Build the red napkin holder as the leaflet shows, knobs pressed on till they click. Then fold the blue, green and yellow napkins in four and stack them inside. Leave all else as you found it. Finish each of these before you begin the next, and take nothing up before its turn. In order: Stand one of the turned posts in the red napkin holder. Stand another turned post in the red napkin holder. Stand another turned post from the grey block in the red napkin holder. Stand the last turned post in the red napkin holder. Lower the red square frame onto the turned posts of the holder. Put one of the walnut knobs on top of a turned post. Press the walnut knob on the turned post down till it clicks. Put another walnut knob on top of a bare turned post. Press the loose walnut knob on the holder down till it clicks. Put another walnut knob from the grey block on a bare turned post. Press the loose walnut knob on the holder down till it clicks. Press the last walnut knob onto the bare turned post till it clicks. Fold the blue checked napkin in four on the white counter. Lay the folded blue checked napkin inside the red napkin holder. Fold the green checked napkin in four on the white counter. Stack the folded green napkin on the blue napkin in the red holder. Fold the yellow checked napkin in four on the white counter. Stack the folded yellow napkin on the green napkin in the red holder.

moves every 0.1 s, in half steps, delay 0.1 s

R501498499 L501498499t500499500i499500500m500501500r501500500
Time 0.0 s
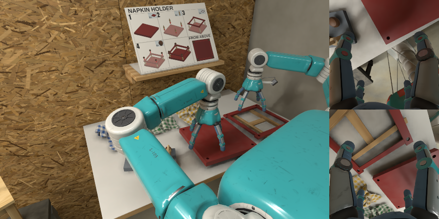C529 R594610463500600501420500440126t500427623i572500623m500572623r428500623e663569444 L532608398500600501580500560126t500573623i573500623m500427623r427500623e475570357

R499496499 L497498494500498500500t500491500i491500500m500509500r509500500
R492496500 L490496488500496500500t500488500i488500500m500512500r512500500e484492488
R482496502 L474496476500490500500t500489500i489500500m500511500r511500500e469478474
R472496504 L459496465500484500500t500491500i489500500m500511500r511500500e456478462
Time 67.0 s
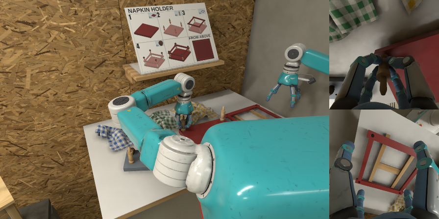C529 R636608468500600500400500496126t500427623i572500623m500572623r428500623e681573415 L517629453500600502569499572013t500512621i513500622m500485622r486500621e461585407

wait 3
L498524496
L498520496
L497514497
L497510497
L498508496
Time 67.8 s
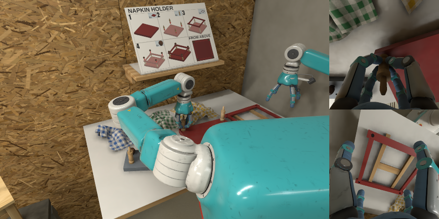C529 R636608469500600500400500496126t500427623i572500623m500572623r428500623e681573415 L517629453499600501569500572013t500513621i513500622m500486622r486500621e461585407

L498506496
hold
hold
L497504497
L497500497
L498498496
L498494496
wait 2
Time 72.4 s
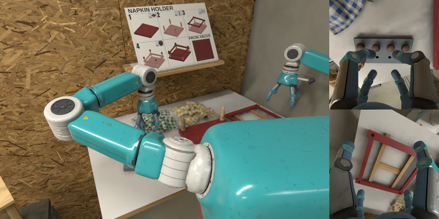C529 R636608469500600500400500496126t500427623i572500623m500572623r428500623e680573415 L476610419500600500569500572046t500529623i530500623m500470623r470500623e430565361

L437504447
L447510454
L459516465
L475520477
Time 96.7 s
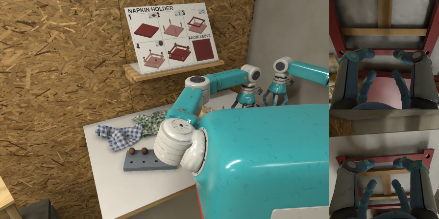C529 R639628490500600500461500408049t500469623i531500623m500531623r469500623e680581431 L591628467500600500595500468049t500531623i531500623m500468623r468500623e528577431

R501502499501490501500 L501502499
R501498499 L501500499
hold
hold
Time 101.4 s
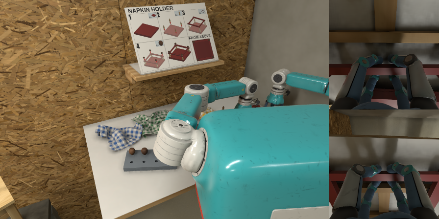C529 R640643490500600500468500405019t500484622i516500622m500517622r484500622e680588430 L590643467500600500595500468016t500519623i512500624m500489623r489500623e527585431

Lm500505500r505500500
Lm500505500r506500500
Lm500505500r500500499
Rt500520488i471500481m500470480r529500481 Lt500493497i491500496m500509495r510500494
Rt500515492i478500488m500477487r522500488 Lt500484492i479500487m500521484r522500484
Ri478500487 Lt500477487i469500477m500530473r532500474
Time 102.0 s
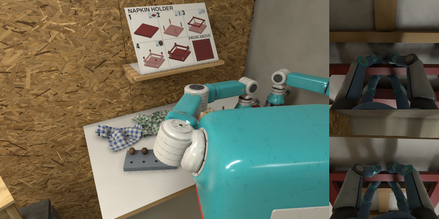C529 R640643490500600499468499405019t500484622i516500622m500516622r484500622e680588430 L590643467500600500595500468012t500519623i513500623m500493624r492500623e527585431

Lt500483490i474500480
Rt500517490i475500484m500474484r525500485 Lt500494497i486500491m500519487r519500487
Rt500520488i472500481m500471481r527500482 Lt500502501i497500499m500504498r504500498
R503498500t500522486i470500478m500469478r530500479 Lt500505502i502500501m500499501r498500501
Ri469500478 Lt500506501i503500500m500498500r497500500
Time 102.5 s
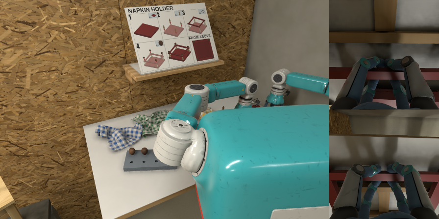C529 R640643490500600499468499405020t500484622i516500622m500517622r484500622e680588430 L590643467500600500595500468002t500509619i507500620m500494623r494500623e527585431

Lt500506501i504500500m500497500r497500500
Lt500507500i507500500m500494499r494500499
Lt500517502i517500502m500481500r482500500
Lt500517502i519500502
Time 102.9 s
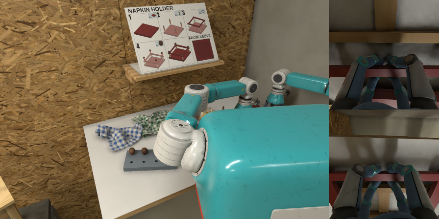C529 R640643490500600499468499405019t500484622i516500622m500516622r484500622e680588430 L590643467500600500595500468014t500517620i513500621m500490623r489500622e527585431

Lt500511503i519500502r486500501
Lt500502501i513500501m500492500
Lt500497501i503500501
Li497500500r498500500
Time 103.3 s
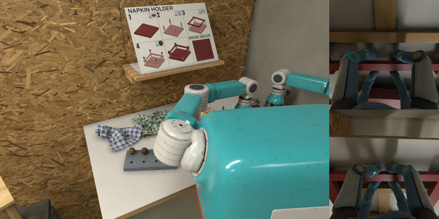C529 R640643490500600499468500405019t500484622i516500622m500517622r484500622e680588430 L590642467500600500595500468043t500530623i532500623m500473623r474500623e527585431

hold
hold
L500496497
L500494497i499500500
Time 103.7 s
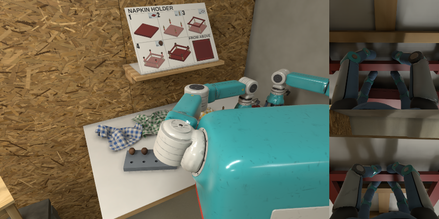C529 R640643490500600499468500405019t500484622i516500622m500517622r484500622e680588430 L590642467500600500595500468042t500528623i528500623m500472623r472500623e527585431

hold
L501494499
L500494500
L500494497
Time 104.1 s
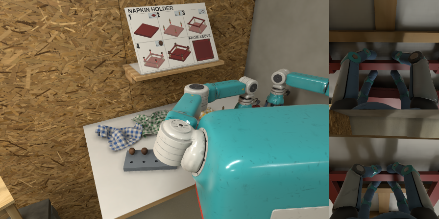C529 R640643490500600500468500405019t500484622i516500622m500517622r484500622e680588430 L590642467500600500595500468042t500528623i528500623m500472623r472500623e527585431

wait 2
Lt500498500i499500500m500501500r502500500
Lt500495500i496500500m500504500r505500500
Lt500495500
Lt500495500i496500500m500504500r505500500
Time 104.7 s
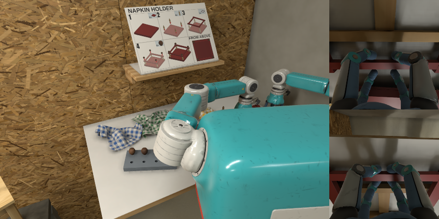C529 R640643490500600499468500405019t500484622i516500622m500517622r484500622e680588430 L590642467500600500595500468039t500526623i527500623m500473623r474500623e527585431

Lt500495500i496500500m500505500r505500500
Lt500495500i496500500r505500500
Lt500497500i496500500m500505500r505500500
Lt500500499i496500500m500505500r505500500
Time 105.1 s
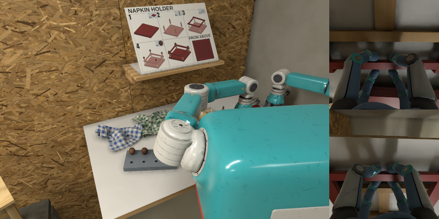C529 R640643490500600499468500405019t500484622i515500622m500517622r484500622e680588430 L590642467500600500595500468028t500520624i522500623m500479623r480500623e527585431

Li495500500m500505500r505500500
Li501500500m500505500r501500500
Li501500500m500503500r500500499
Lt500493498i490500496m500509496r511500495
Lt500485493i477500488m500520488r523500487
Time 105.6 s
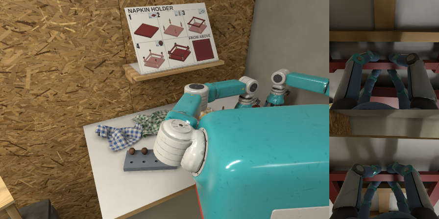C529 R640643490500600499468500405019t500484622i516500622m500517622r484500622e680588430 L590642467500600500595500468024t500521623i521500623m500483623r483500623e527585431

Lt500478488i467500479m500529480r531500479
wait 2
R500494497 L500494500m500526482r528500481
R500490497 L500490500i471500481
R499482499 L500484497
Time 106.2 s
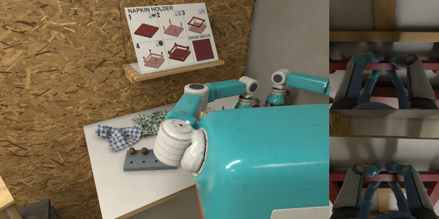C529 R640643490500600499468500405019t500484622i516500622m500517622r484500622e680588430 L590641467500600500595500468019t500518622i518500622m500486622r485500622e527585431

R499478499 L499478499
R500470497t500516491i476500485m499475485r523500487 L499470499
R500460497m499476485 L500462497t500483490i473501483m501524484r526501483
R500450497t500518489i474500482m499473482r526500484 L500452497t500481489i471501481m501526482r528501481
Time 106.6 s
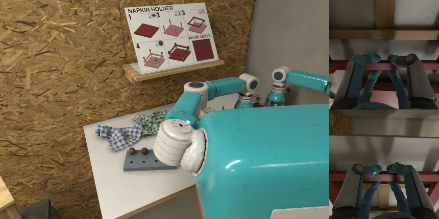C529 R640639490500600499468500405019t500484622i516500622m500517622r484500622e680586430 L590637467500600500595500468019t500518622i518500622m500486622r485500622e527583431

R498444496t500520487i471500479m499470479r529500480 L499446499i470501480r528501481
R498440496t500521487i470500478m499468478r531500479 L497440497i470501480m501526482r528501481
R497438497m499468477 L497438497i470501481m501526482r528501481
R497438497m499468478 L497436497
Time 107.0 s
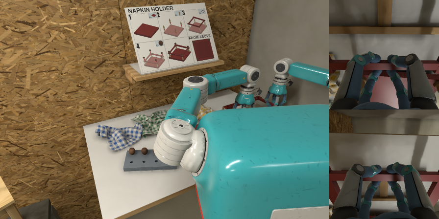C529 R639626490500600499468500405019t500484622i515500622m500517622r484500622e680579431 L590625466500600500595500467019t500518622i518500622m500486622r485500622e526575432

R498436496 L497438497
R494442492 L494442495
R487450488 L485448489
R474460481 L474462484
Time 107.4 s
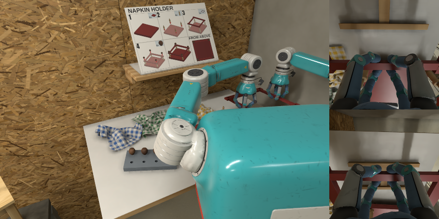C529 R639615489500600499467499405019t500484622i515500622m500517622r484500622e679575431 L589614466500600500595500467019t500518622i518500622m500486622r485500622e526570431

R465472473 L462472476
R453484465500502500500m499469477e493486502 L452484469500502500500
R447494460m499468477e494494503 L445492465
R444496457500502500500m499469477e490500505 L441498464500502500500
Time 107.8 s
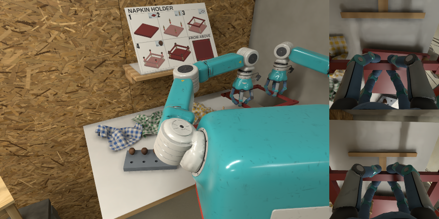C529 R630610483500600500466500406019t500484622i515500622m500517622r484500622e678572431 L580608460500600500594500466019t500518622i518500622m500486622r485500622e512567434

R444496457m499469477 L442498463i470501481m501526482r528501482
R443500456497502500500m499468478 L442500463499502501500i470501481m501526482r528501482
R443496458m499468478 L441494464i470501480m501526482r528501482
R443496458500502500500m499469478 L442496463500502500500i470501480m501526482r528501481
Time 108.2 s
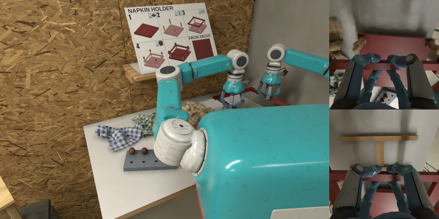C529 R619610476500600499465500406019t500484622i515500622m500517622r484500622e675572433 L569608454500600500594500465018t500518622i518500622m500486622r485500622e500567434

R444496457m499468478 L442498463i470501480m501526482r528501481
R444498457m499468477 L442498463i470501480m501526482r528501481
R444498457500502500500m499468477 L442496463500502500500i470501480m501526482r528501481
R444496457m499468478 L441496464i470501480m501526482r528501481
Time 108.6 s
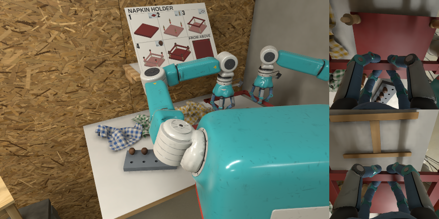C529 R607610467500600500463500407019t500484622i515500622m500517622r484500622e669572435 L556608446500600500593500463018t500517622i518500622m500486622r485500622e486568432

R443496458m499468478 L441498464i470501480m501526482r528501482
R443498458499502501500m499468478 L442498463499502501500i470501480m501526482r528501482
R444498457m499468478e459494512 L440498461i470501480m502526482r528501482
R444496457500502500500m499468477e461490507 L442496463i470501480m502526482r528502482
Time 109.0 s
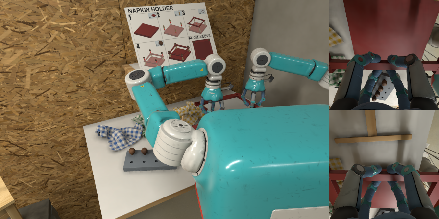C529 R594610458500600500461500408019t500484622i515500622m500517622r484500622e662572438 L543608438500600500592500461018t500517622i518500622m500486622r485500622e473569428

R446496458m499468477 L443496464500502500500i470502480m502526482r528502482
R452498464m498468477 L448498468i470502480m502526482r528502481
R462496470500500500500m498468478 L456496473i470502480m502526482r528502482
R474498478m498468477 L469496480500500500500i470502480m502526482r528502482
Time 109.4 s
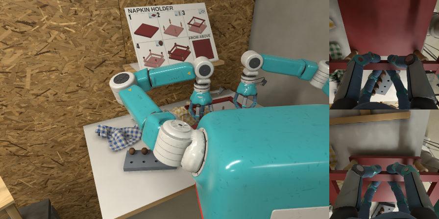C529 R581610449500600500460500408019t500484622i515500622m500517622r484500622e651570440 L530608430500600500591500459018t500518622i518500622m500486622r485500622e459569420

R484498485499500499500m498468477 L482496487i470502480m502526482r528502482
Rm498468477 L491498495i470502480m502526482r528502482
Rm498468477 Li470502480m502526482r528502482
Ri470501479m498468477 Li470502480m502526482r528502482
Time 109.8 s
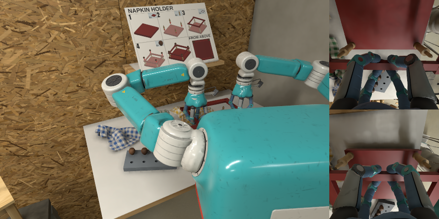C529 R578610447500600499459499409019t500484622i515500622m500517622r484500622e648570440 L526608428500600500591500459018t500518622i518500622m500486622r485500622e456569418

Rm498468477 Li470502480m502526482r528502482
Rm498468477 Li470502480m502526482r528502482
R501500499m498468477 L499500499i470502480m502526482r528502482
R501504499m498468477 L499504499500498500500i470502480m502526482r528502482
R500510500500498500500m498468477r530501479 L497508497i470502480m502526482r528502482
R500514500500496500500m498468477r530501479 L498512496i470502480m502526482r528502482
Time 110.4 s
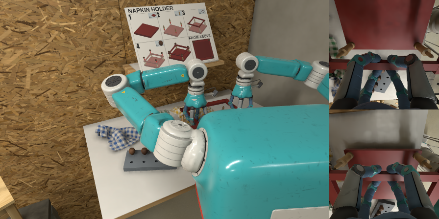C529 R577611447500600499459499409019t500484622i515500622m500517622r484500622e648571440 L526609428500600500591500459018t500518622i518500622m500486622r485500622e456570418

R500514500m498468477r530501479 L498514496500496500500i470502480m502526482r528502482
R500514500m498468477r530501479 L497514497i470502480m502526482r528502482
R500510500m498468477r530501479 L497512497i470502479m502526482r528502482
R500508500500496500500m498468477r530501479 L499508499501498501500i470502479m502526482r528502482
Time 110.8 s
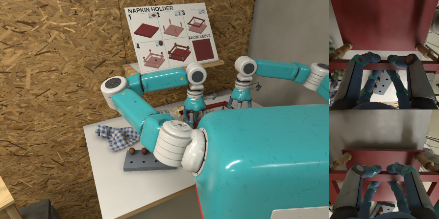C529 R577614447500600499460499408019t500484622i515500622m500517622r484500622e648573440 L526613427500600500592500460018t500518622i518500622m500486622r485500622e455571418

Rm498468477r530501479 Li470502479m502526482r528502482
Ri471501479m498468477r530501479 L501498499500498500500i470502479m502526482r528502482
Ri471501479m498468477r530501479 Li470502479m502526482r528502482
Ri471501479m498468477r530501479 Li470502479m502526482r528502482
Ri471501479m498468477r530501479 L500498500i470502479m502526482r528502482
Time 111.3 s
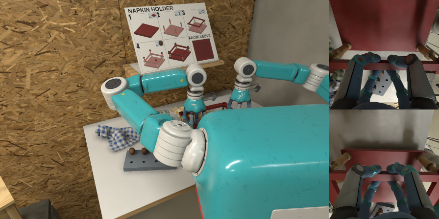C529 R576615447500600499461499408019t500484622i515500622m500517622r484500622e648574440 L526614427500600500592500461018t500517622i518500622m500486622r485500622e455572418

R501500499i471501479m498468477r530501479 L499502499i470502479m502526482r528502482
R501504499i471501479m498468477r530501479 L499504499i470502479m502526482r528502482
R501506499i471501479m498468477r530501479 L499506499i470502479m502526482r527502482
R501506499i471501479m498468477r530501479 L499506499i470502479m502526482r527502482
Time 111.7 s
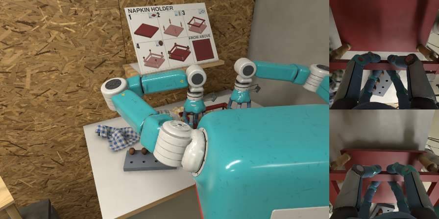C529 R576616447500600499461499408019t500484622i515500622m500517622r484500622e648574440 L526615427500600500592500461018t500517622i518500622m500486622r485500622e455573418

R501506499i471501479m498468477r530501479 L500506497i470502479m502526482r527502482
R501506499i471501479m498468477r530501479 L500506497i470502479m502526482r527502482
R503506497i471501479m498468477r530501479 L499506499i470502479m503526482r527502482
R503506497i471501479m498468477r530501479 L499506499i470502479m503526482r527502482
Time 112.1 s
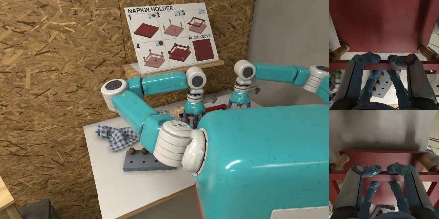C529 R576618447500600499461499408019t500484622i515500622m500517622r484500622e648575440 L526617427500600500592500461018t500517622i518500622m500486622r485500622e455574418

R501506499i471501479m498468477r530501479 L499506499i470502479m503526482r527502482
R501508499i471501480m498468477 L499506499i470502479m503526482r527503482
R501508499i471501480m498468477r530501480 L499506499i470502479m503526482r527503482
R501506499i471501480m498468477r530501480 L499506499i470502479m503526482r527503482
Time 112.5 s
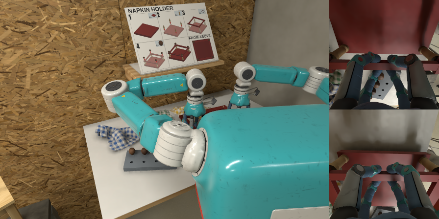C529 R576620447500600499461499408019t500484622i515500622m500517622r484500622e648576440 L526618427500600500592500461018t500518622i518500622m500486622r485500622e455574418

R501506499i471501479m498468476r530501479 L499506499i470502479m503526482r527503482
R503506497i471501479m498468476r530501479 L500506497i470502479m503526482r527503482
R503506497i471501480m498468477r530501480 L500506497i470502479m503526483r527503483
R501506499i471501480m498468477r530501480 L500506500i470502479m503526483r527503483
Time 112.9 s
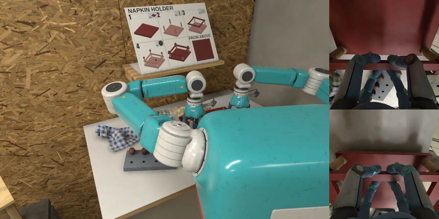C529 R576622447500600499461499408019t500484622i515500622m500517622r484500622e648577440 L526620427500600500592500461018t500517622i518500622m500486622r485500622e454576418

R501506499i471501480m498468477r530501480 L499506499i470502479m503526483r527503483
R501506499i471501479m498468476r530501479 L499506499i470503479m503526483r527503483
Ri471501480m498468477r530501480 Li470503479m503526483r527503483
R501496499i471501480m498468477r530501480 L501498499i470503479m503526483r527503483
Ri471501480m498468477r530501480 Li470503479m503526483r527503483
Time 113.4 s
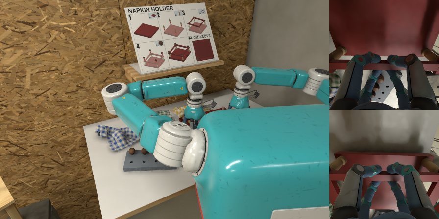C529 R576623447500600499461499408019t500484622i515500622m500517622r484500622e648578440 L526622427500600500592500461018t500517622i518500622m500486622r485500622e454577418

Ri471501480m497468477r530501480 L499498499i470503479m503526483r527503483
Ri471501480m497468477r530501480 Li470503479m503526482r527503483
Ri471501480m497468477r530501480 Li470503479m503526483r527503483
Ri471501480m497468477r530501480 Li470503479m503526483r527503483
R501498499500500500500t499519488i473501482m498470480r528501482 Lt501482490i472502482m502523485r525502485
Rt500509496i487501494m499485493r514501494 Lt500492496i486501493m501511494r512501494
R503498497t500499500i500500501m500500501r500500501 Lt500501500i500500501m500499500r500500501
Rt500498500i501500500m500501500r499500500 Lt500502500i501500500m500498500r498500500
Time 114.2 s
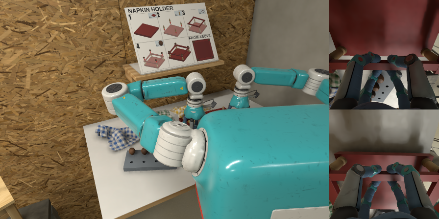C529 R576623447500600499461499408021t500483622i516500622m500517623r483500623e648578440 L526621427500600500592500461019t500518622i519500622m500485622r485500623e454577418

Rt500497499i502500499m500502499r498500499 Lt500503500i502500500m500497500r497500500
R501500499t500497500i503500499m500503499r497500499 Lt500503500i503500499m500497500r497500499
Rt500490500i511500499m500510499r490500499 Lt500510500i509500499m500487500r487500499
Rt500486501i516500500m500514500r485500500 Lt500514501i512500500m500486501r483500500
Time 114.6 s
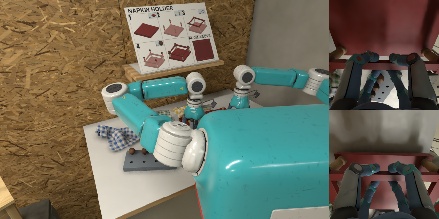C529 R577623447500600499461499408028t500480622i519500622m500521623r480500623e648578440 L526622427500600500592500461027t500522622i522500623m500482622r481500623e454577418

Rt500490501i513500501m500513500 Lt500510501i512500500r488500501
Ri507500501m500506500r493500500 Lt500503501i506500501
Rm500501500r499500500 Lt500499500i501500500
hold
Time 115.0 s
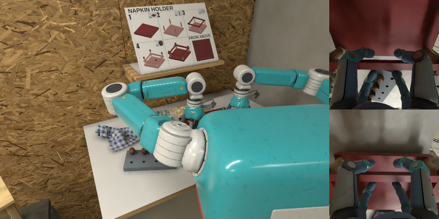C529 R577623447500600499461499408051t500468623i532500623m500533623r468500623e648578440 L526622427500600500592500461050t500532623i533500623m500469623r468500623e454577418

hold
R500492497 L501492499i499500500
R500484497 L501484499
R500472497 L500474497
R500462500 L500466497
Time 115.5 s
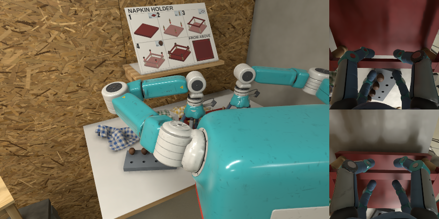C529 R577620447500600499461499408051t500468623i532500623m500532623r468500623e648577440 L526619427500600500592500461049t500531623i532500623m500468623r468500623e454575418

R501454501 L499458499500498500500
R509452502501502499500 L496458499500496500500
R519458509501506499500 L491466498500490500500
R527468514500508500500e525470493 L487476493500482500500
